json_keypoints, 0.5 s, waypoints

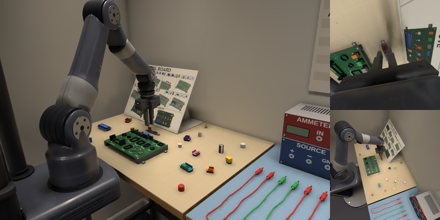R 489 152 896, 0 0 -100, 100 0 0, 17. Base. Camera -193 -690 1315, 65 69 -32, 72 -69 -4
{"arm": {"points": [488.2, 151.8, 1016.2, 470.2, 152.0, 896.1, 507.1, 151.9, 896.3]}, "base": [0.0, 0.0, 0.000]}

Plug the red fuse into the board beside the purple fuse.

{"arm": {"points": [488.3, 151.2, 995.7, 470.2, 151.4, 875.6, 507.0, 151.3, 875.7]}, "base": [-0.1, -0.1, 0.000]}
